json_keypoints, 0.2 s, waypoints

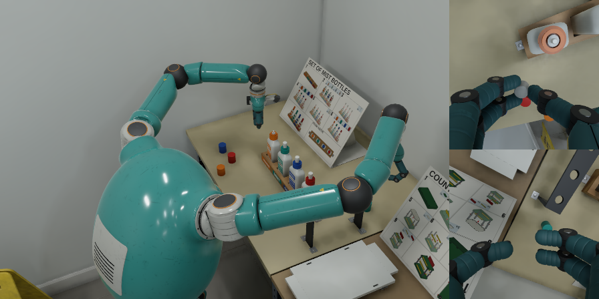R 585 -359 1033, 1 -1 -100, -21 98 -1, 22, tips 0 -20 129, 12 19 131, -12 19 130. L 560 196 968, 4 6 -100, -64 -76 -7, 5, tips 0 12 144, 12 -12 146, -12 -9 145. Base. Camera -435 -943 2078, 45 63 -63, 77 -63 -8
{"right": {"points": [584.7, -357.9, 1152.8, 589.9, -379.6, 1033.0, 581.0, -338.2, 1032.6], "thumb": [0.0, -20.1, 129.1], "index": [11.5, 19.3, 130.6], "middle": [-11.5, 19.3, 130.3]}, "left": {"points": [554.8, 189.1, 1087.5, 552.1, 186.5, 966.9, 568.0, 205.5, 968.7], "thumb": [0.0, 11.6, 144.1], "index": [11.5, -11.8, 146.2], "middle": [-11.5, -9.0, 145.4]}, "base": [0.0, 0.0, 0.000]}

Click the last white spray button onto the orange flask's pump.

{"right": {"points": [584.6, -358.0, 1152.7, 589.9, -379.7, 1032.9, 581.0, -338.2, 1032.6], "thumb": [0.0, -20.7, 129.2], "index": [11.5, 19.1, 130.6], "middle": [-11.5, 18.9, 130.6]}, "left": {"points": [568.0, 154.8, 1106.7, 567.3, 153.2, 986.3, 579.8, 168.7, 987.7], "thumb": [0.0, 5.4, 141.6], "index": [11.5, -4.5, 143.7], "middle": [-11.5, -5.7, 143.9]}, "base": [0.1, 0.0, 0.000]}
